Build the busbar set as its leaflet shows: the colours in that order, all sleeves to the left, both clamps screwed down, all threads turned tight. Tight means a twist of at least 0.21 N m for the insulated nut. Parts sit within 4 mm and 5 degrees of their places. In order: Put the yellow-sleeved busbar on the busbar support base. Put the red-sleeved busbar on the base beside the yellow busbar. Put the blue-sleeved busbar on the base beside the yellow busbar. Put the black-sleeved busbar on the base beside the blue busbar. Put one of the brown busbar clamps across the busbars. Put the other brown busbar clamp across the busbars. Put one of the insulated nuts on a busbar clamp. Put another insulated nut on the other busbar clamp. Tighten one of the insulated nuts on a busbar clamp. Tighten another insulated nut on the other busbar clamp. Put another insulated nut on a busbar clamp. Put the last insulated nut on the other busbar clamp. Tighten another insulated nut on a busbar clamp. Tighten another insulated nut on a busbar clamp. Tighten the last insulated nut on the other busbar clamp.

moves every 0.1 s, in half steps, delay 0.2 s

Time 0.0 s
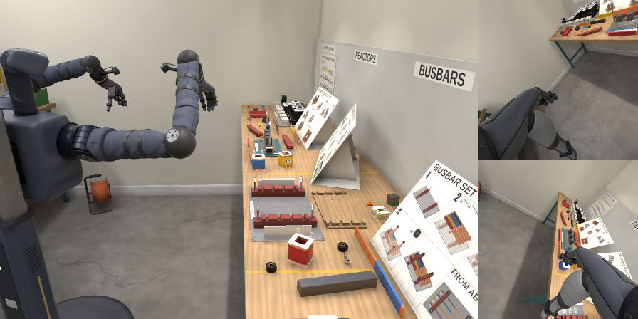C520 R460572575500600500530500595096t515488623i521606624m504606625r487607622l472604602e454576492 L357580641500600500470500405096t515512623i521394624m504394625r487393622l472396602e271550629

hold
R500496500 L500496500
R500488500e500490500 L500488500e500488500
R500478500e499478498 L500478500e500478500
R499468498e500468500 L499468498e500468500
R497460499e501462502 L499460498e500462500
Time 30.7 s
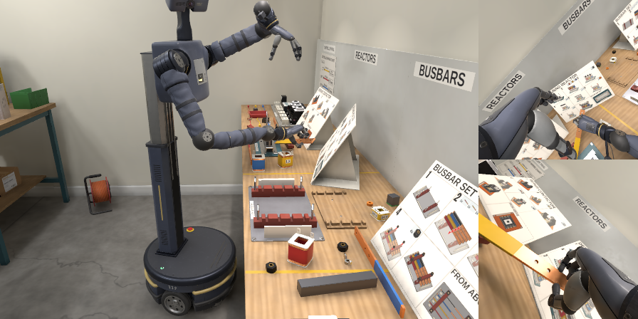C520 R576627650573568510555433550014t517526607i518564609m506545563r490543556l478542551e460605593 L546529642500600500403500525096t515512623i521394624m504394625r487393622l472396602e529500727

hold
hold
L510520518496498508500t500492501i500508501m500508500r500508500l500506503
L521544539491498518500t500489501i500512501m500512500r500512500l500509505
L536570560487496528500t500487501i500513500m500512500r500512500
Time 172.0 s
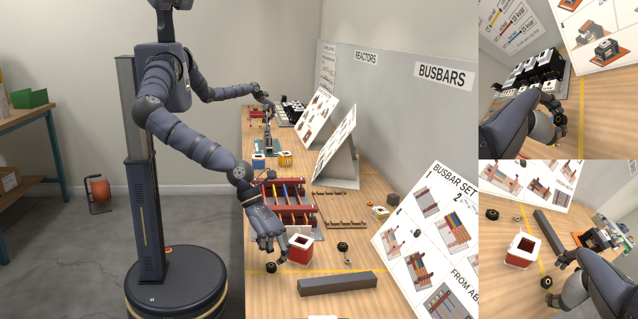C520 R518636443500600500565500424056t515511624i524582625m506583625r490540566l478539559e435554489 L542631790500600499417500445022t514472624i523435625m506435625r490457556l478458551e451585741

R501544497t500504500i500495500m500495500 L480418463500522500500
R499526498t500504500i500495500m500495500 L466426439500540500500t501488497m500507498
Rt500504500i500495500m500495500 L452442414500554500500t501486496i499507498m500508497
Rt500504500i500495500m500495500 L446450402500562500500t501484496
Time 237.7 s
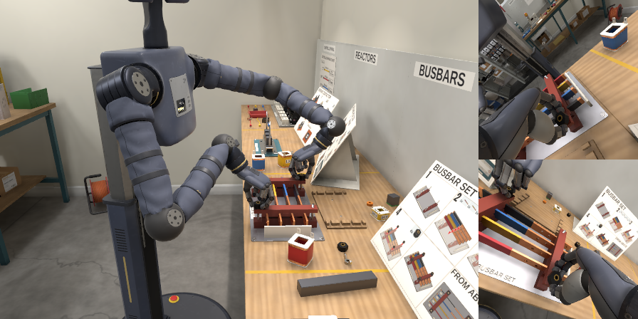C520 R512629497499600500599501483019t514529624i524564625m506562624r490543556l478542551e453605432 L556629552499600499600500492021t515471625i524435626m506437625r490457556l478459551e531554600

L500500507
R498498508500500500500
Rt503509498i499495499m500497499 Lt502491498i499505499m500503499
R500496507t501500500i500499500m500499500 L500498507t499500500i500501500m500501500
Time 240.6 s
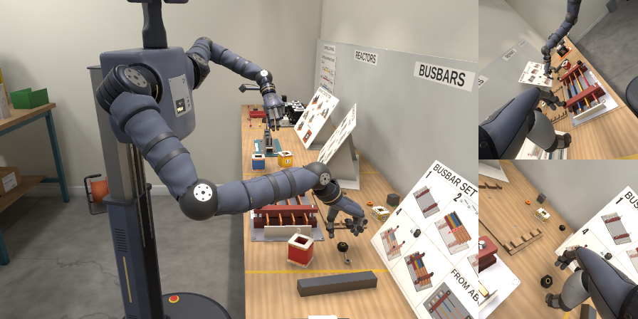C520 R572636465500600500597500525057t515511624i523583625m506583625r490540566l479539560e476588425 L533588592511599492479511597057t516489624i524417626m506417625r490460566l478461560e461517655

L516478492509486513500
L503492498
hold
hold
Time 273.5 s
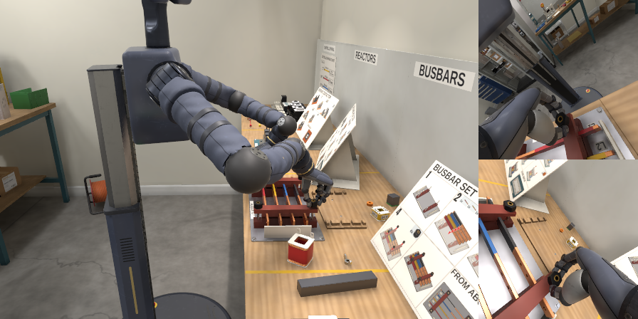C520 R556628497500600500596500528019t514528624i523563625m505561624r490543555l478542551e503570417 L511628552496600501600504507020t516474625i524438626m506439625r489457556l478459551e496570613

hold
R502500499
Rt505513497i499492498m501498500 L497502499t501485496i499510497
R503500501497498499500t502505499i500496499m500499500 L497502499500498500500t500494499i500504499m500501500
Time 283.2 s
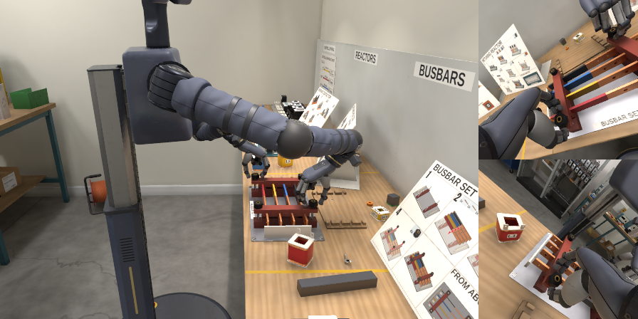C520 R556628498499600500401499485035t515522624i524572626m506572625r490540566l479539559e530560451 L512628553500600499402500481036t515479624i524428625m507428625r490460566l479461560e455603619

R501502497 L499500498
hold
hold
hold
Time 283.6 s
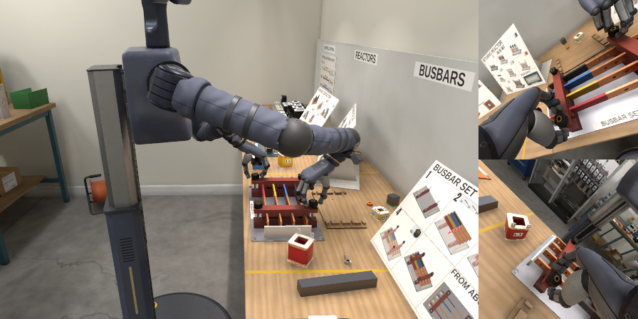C520 R556628498499600500402499482035t515522624i524572626m506572625r490540566l479539559e530560451 L512628552500600500402500481036t515479624i524428625m507428625r490460566l479461560e455603618

R500500500500518500500t500503500i500495500m500496500 L500500500500492500500t500497500i500504500m500504500
R501500497500534500500t500504500e495498482 L500500500500484500500t500496500m500505500
R501502497500526500500i500494500m500496500 L499500498500488500500t500496500i500505500m500505500
R500500500t499503500i500494500m500496500 Lt500497500i500505500m500505500
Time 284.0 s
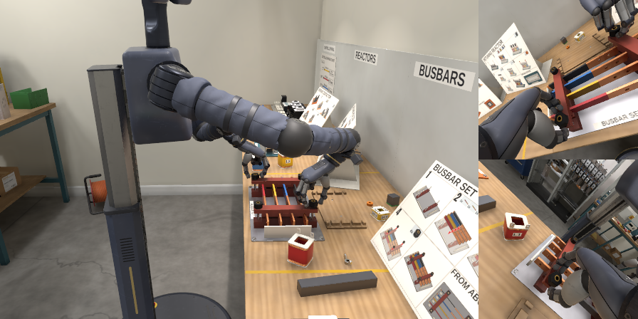C520 R556628498499600500400499491032t516523624i524570626m506570625r490540566l479539559e530560449 L512628553500600500403500477032t515477624i524430625m507430625r490460566l479461560e455604617

Rt499503500i500494500m500496500 Lt500497500i500505500m500505500
Rt500503500i500499499m500496500 Lt500497500i500499500m499500500
Rt500502500i499496499m500499500 Lt500497501i500499500m500499500
R500500500500504500500t501508498i499493498m500496498r500500498l500500499 L497500499500504500500t500497500i499504499m500504499
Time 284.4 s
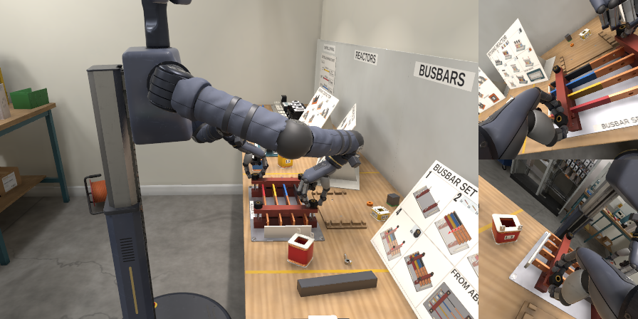C520 R556628498499600500400499499024t515526624i524565626m506566625r490540566l479539559e529560448 L512628553500600500404500473025t515474624i524434626m507434626r490460566l479461560e455604616

R500500500500522500500t501514496i498490498m500494497r500500497l501500497 L500500500500522500500t500492498i499508499m500508498r500500498l500500498
R501500502499546498500t501511497i499493498m500495498r500500497 L501500502500546500500t501486495i499511497m499511496r500500497
R501500502499574498500r500500497l501501497 L498500501500574500500t501485495l501500497e500450579
R500500500502596499500t502511497i499492498m500494498r500500497 L497500499500596500500t500483495i499510497m500509497r500500497
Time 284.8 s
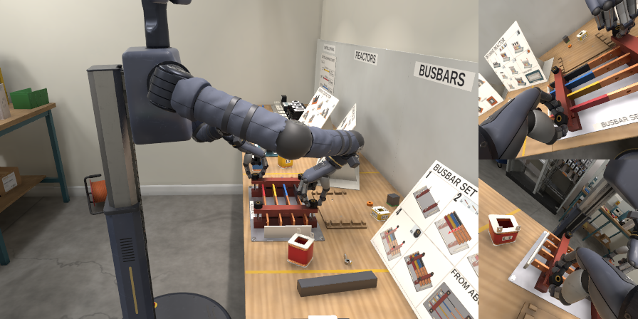C520 R556628497499600500400499506022t515528624i524564626m506566625r490540564l479539558e529560447 L512628553500600500402500480023t516472625i524434626m507434626r490460565l479461559e455603618

R500500500502606499500t502513496i498491497r500500497l500500498e454500418 L498500501498604501500m500509497r500500497l501499497
R502500499500608500500t502515496i498490497m499492497r500500497l500500498 L498500501498604501500t498485496
R502500499500606500500l500500498 L498500501498602501500r500500497l500500498
R502500499501602497500r500501497l500501498e447482425 L499500503498598501500l500500498
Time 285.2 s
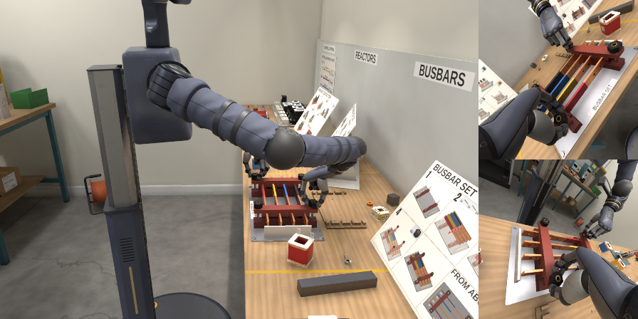C520 R555628498500600499425500566022t515528624i524564626m507566625r490540561l479540555e522561433 L512628552500600501411500545020t517471624i524436625m506436625r491460562l479461556e456590636

R502500499501594497500l500501498 L501500502498590501500r499499497l500500498
R503500498502586499500 L501500502498582501500
R502500496502580499500r499501499l500501499 L501500502498582501500i498508498l500499498
R501500497499574498500 L501500502498590501500
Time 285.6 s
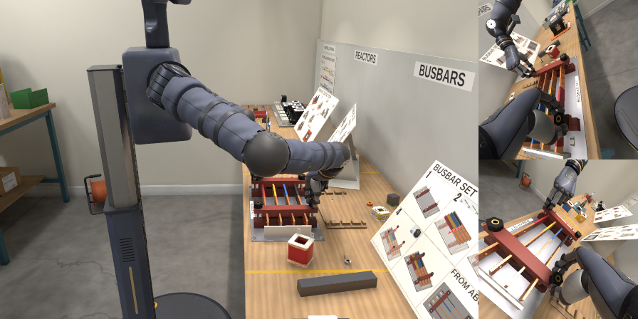C520 R555628498499600499500501600022t515528624i524564626m506566625r490541557l478541552e509557416 L511628553500600501471499596020t516471624i524437625m506436625r490459558l479460553e467573644

R501500497499568498500e474510484 L501500502500600500500t498485495r500499499l500499499
R501500497500568500500r500502499 L502500499500604500500
R499500498500574500500t501512497i498491498m500494498e476536497 L502500499500606500500
R499500498499582498500t501513496i498490497m500493498e477556508 L500500500500606500500r500499499l500499500
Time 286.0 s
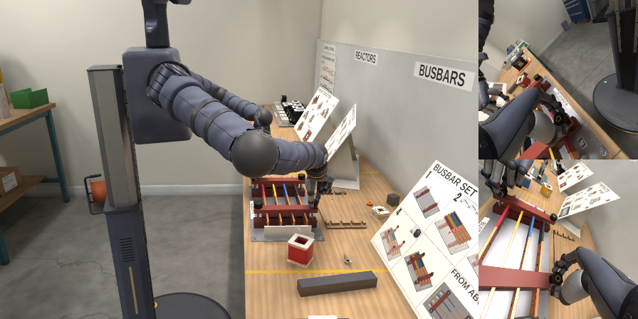C520 R556628498499600500552501585022t515529624i524565626m506566625r490542556l478542551e504558411 L511628553501600500539500592020t516471624i524437625m506436625r490459557l478459551e480570635

R501500497499592498500t501514496 L502498499501606502500
R501500497499602498500 L502498499501606502500
R501500497499588498500 L501498497500586500500
R501500497500546500500 L501498497502546499500
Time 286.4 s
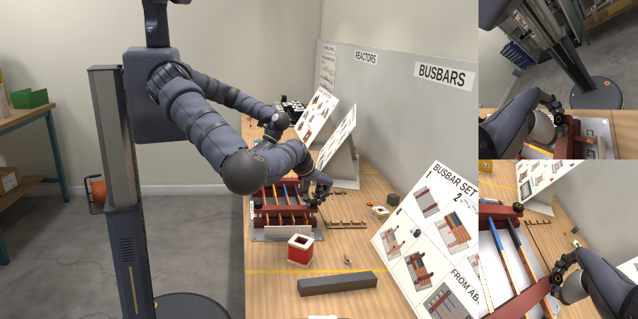C520 R556628498499600500589501545022t515528624i524565626m506566625r490543556l478542551e501568414 L512628553500600499589500545020t516471624i524437625m506436625r490458556l478458551e491568623

Rt501512497i499491498m500494498
Rt500511497i499492498m500496498
Rt500513497m500495498 Lt497489497i499505499m501507498r500499500
Rt500507499i499495499m500497499 Lt498494499i500503500m500504499
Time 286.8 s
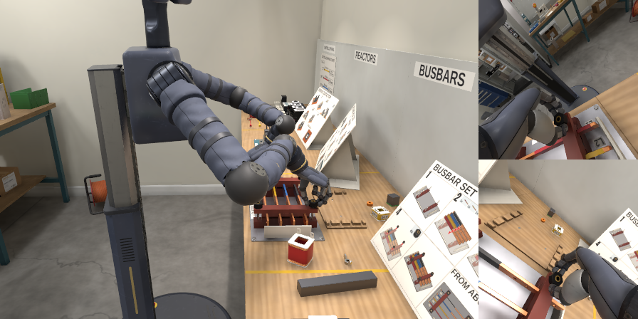C520 R556628498500600500600500506022t516528624i524564626m506565625r490543556l478542551e502576420 L512628553500600499600500507020t516471624i524437625m506436625r490458556l478458551e496567615

R499500498498496501500t500501500i500499500m500499500 L499498498500496500500t500499500i500501500m500501500r500501500
R499500498498492501500t500499500i500501500m500501500 L499500498500494500500t500501500i500499500m499499500r500501500
Rt500498500i500503500m500503500 L499500498500494500500t500502499i499497499m500498499
R497500499500486500500t500497500i499504500m500504500 L499500498500488500500t500503499i499496499m500496499
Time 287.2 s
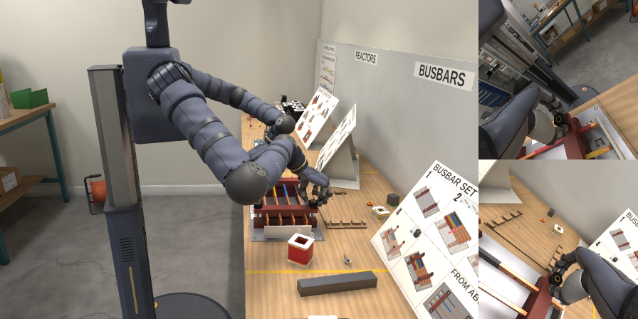C520 R556628498500600500600500508024t516527625i524565626m506566625r490543556l478542551e502575420 L512628553500600500600500509022t516473624i524436626m506435626r490458556l478458551e496567616

R497500499500468500500t500495499i499507499m500505500r500499502l500499501 L499500498500472500500t500506500i500493500m500494500r500500502l500501501
R498500501500448500500t499497500r500498504l501498503 L500500500500448500500t499505500i500493500r500500504l501502503e479504536
R498500501501424502500t499498500i500503500r500496505l501498505 L498500501500420500500t499502501i500496500r500501503l501502506
R499498503501414502500r500499505l500499503 L499500503500404500500r500502506l500500504
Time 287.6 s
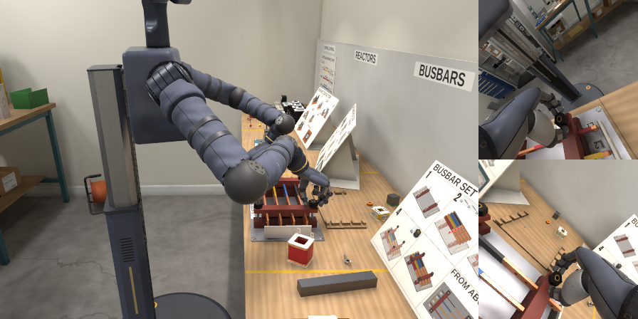C520 R556628497500600499597501525033t516522624i524571626m506571625r490543557l478541552e501571416 L512628552500600500597500525033t516477624i524430625m506430625r490458557l478459552e493568620

R501498502502418499500r500500504 L499500503500400500500r500501505l500500503
R500498500503424501500r500501503l500500502 L499500503500398500500m501499500r500501504l500500502e436506570
R501498497501432502500r500500502 L500500500500398500500r500500502
R502498499500436500500r500500502 L499500498499402498500r500500502l500500501
